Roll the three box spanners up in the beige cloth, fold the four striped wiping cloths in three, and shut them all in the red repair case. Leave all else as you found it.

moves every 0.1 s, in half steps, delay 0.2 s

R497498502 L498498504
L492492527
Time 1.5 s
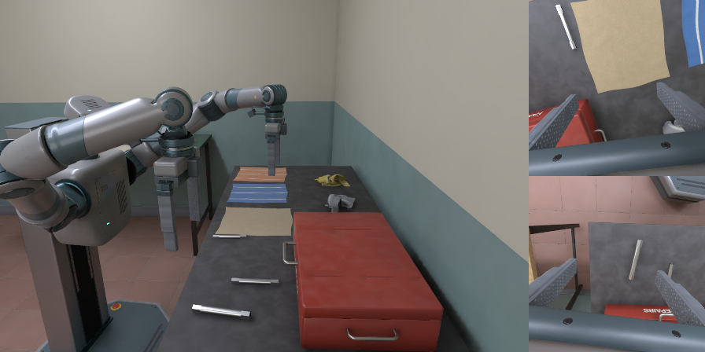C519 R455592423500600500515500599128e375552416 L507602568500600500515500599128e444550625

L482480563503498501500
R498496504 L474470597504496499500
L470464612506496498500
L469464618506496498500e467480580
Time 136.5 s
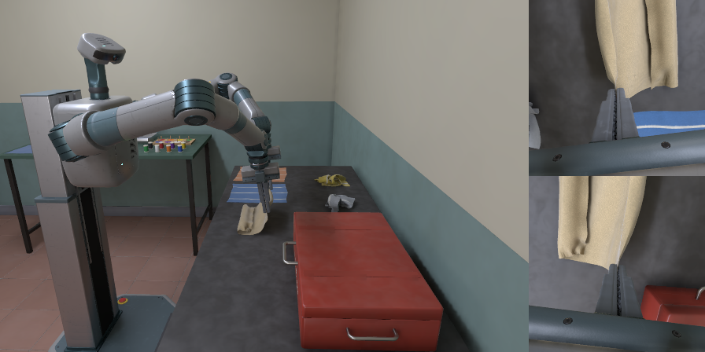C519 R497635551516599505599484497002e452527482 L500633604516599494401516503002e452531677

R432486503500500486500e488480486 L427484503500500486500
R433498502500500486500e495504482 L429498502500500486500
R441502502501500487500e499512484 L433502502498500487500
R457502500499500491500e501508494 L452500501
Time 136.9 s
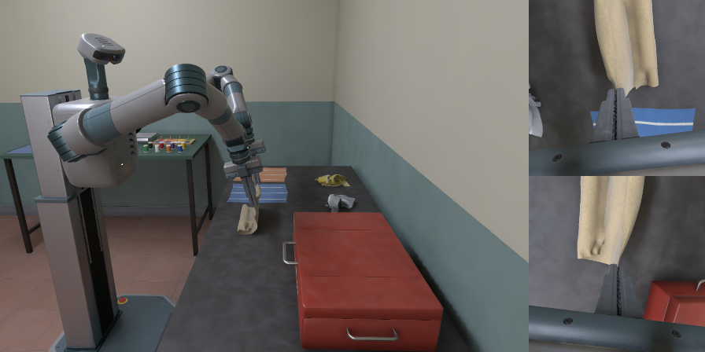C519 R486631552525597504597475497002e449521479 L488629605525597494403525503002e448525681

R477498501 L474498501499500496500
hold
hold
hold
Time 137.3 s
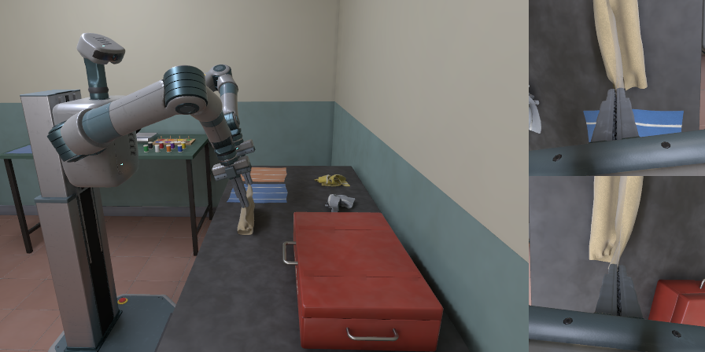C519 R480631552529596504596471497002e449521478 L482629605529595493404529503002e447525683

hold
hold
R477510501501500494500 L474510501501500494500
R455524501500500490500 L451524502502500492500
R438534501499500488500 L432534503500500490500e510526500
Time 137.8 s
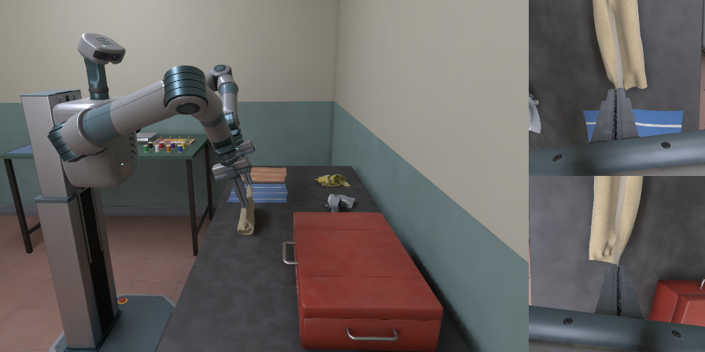C519 R480631552529596504596471497002e449521478 L482629605529595493404529503002e447525683

R436536502499500488500 L432536503499500488500
R443540502498500489500 L439544503500500490500e518558502
R452546504499500491500 L448550502499500491500e519582507
R458550502499500491500 L455556501499500491500
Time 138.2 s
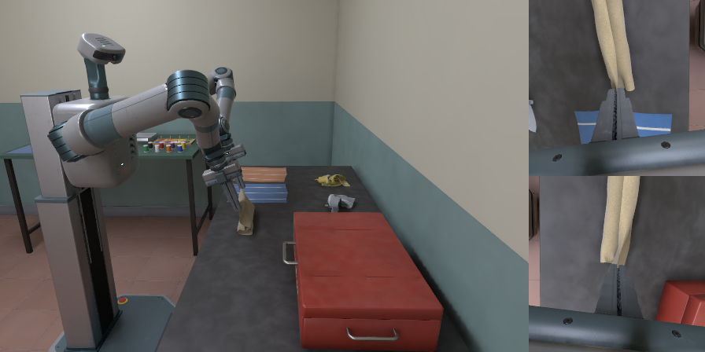C519 R471637552535593504594465497002e451526480 L471635605535594494406535503002e449531683

R464552500500500493500 L461556503499500491500
R471550500500500493500 L470554501499500491500
R481548501500500493500e518570505 L480554499500500493500e513578498
R490548500500500493500e514582495 L489554498500500493500e508590504
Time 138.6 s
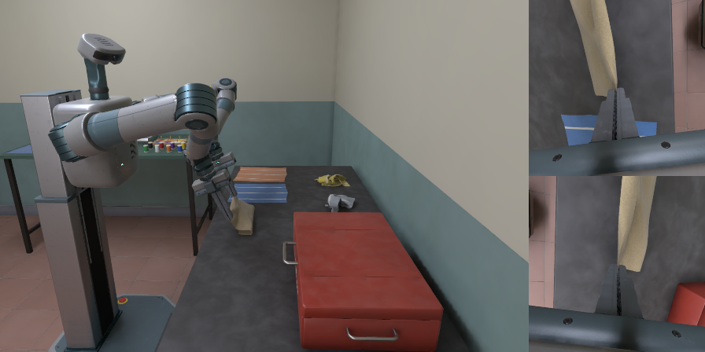C519 R464646553540592503592460497002e455536484 L464645606540592493408540503002e452544683

R494546499500500493500e510580490 L492552498
R497532499e507552496 L494536499499500496500
hold
hold
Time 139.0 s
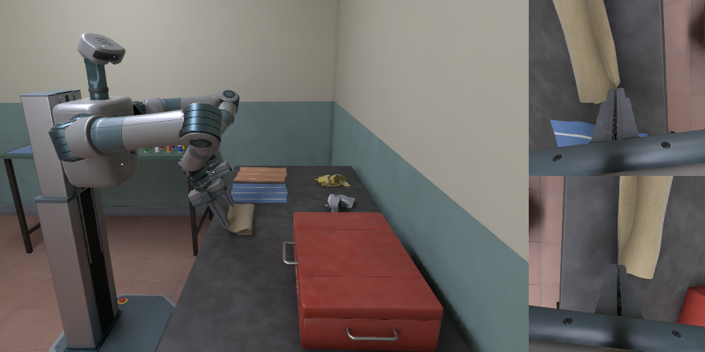C519 R463654553543590503590457497002e457548483 L462654606543590493410543503002e453557684

hold
hold
hold
R490502500 L493502500
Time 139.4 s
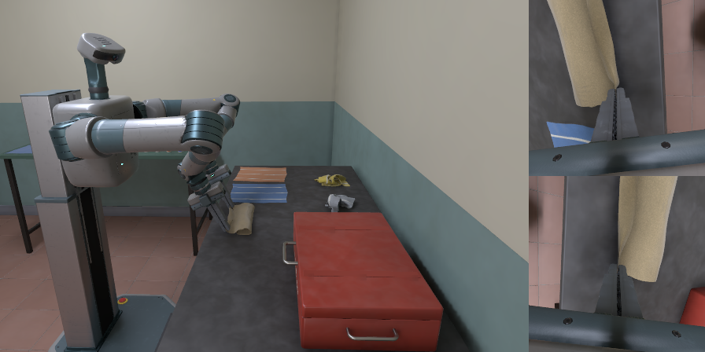C519 R463655553544590503590456497002e457549483 L462655606543590493410544503002e453558684

R486506500500500500510 L488506501500500500510
R486506500 L487506502
hold
hold
hold
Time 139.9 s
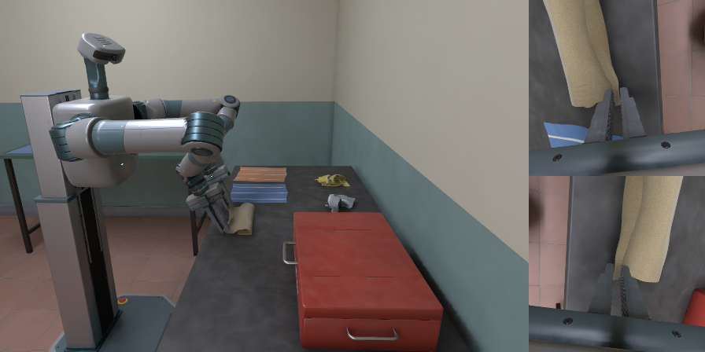C519 R461656553544590503590456497012e458550484 L461656606543590493410543503012e453560684

hold
R497498499 L496498498
R488498501 L489498498
R478498500501500502500 L480498499501500502500
R470498501 L472498502
R467498501501500504500 L470498501501500504500
R467500501 L470498501
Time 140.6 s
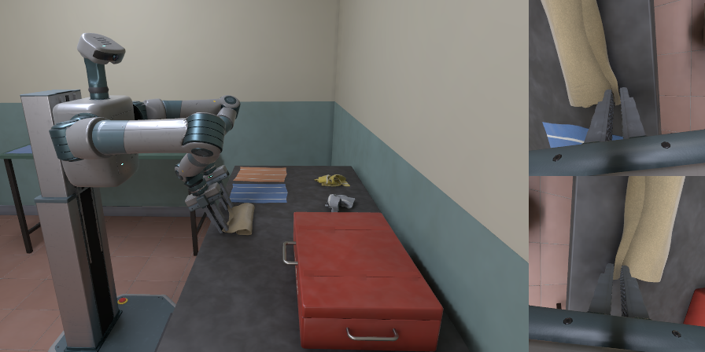C519 R459656553543590504590457497012e458551484 L459656606543590493410543503012e454560683

R470496501500500507509 L471494500500500507509
R484476498500500514500e492460488 L484476501500500514500
R503452498500500524509e482422474 L500452500502500525516
R517432496501500530500e471400461 L512434499502500532500
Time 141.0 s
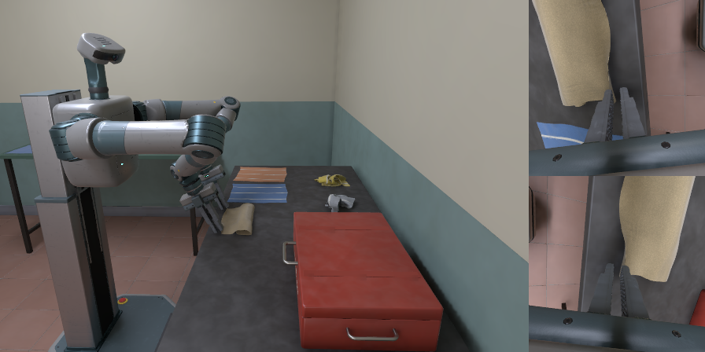C519 R454656553540591504591460497021e458551484 L454656606540591493409540503021e453560684

R517428500502500532500e469406458 L514428495502500532500
R513448501504500524500e476436475 L509446496500500524500
R507472503e487470485
hold
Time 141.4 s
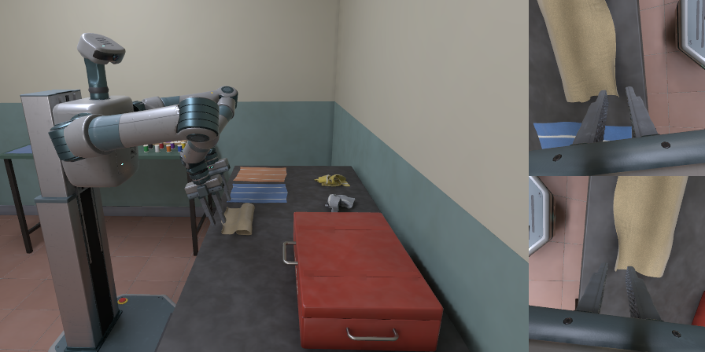C519 R456646553525597504597475497030e453535479 L456646606524597495403524504030e451544686

hold
hold
hold
R526498528498500508511 L503490501500500493505
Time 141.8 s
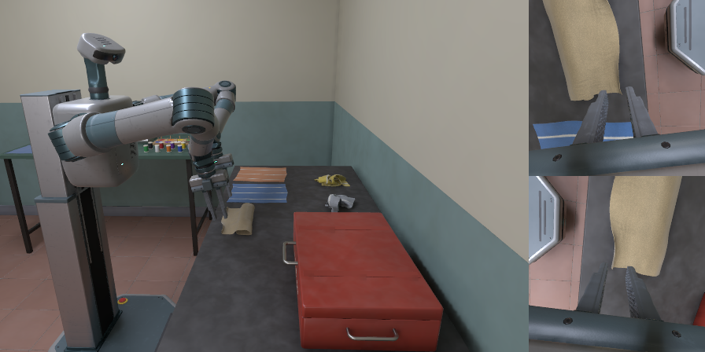C519 R457644553521598505598479497030e453534478 L456644606520598494402520504030e450543687

R556500558497502517521 L509482503498500487509
R581500583496502522500 L513474505498502482500
R585500593494500523511 L516472506497502481505e491490511
R586500591496500522500 L516472506497502481500e490490510
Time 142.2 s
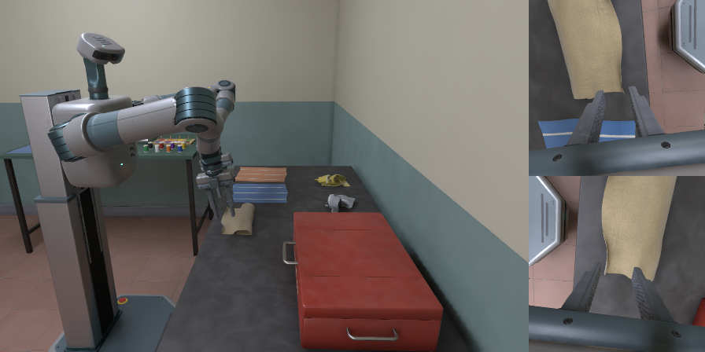C519 R464644560514599503599486496051e455534485 L458642606526596493404526504039e449542688

R580504586497500521500 L515472504497500481505
R556534558 L515472504497500481500
R527566530500500507500 L516472502497500481504
R506570505 L511478502
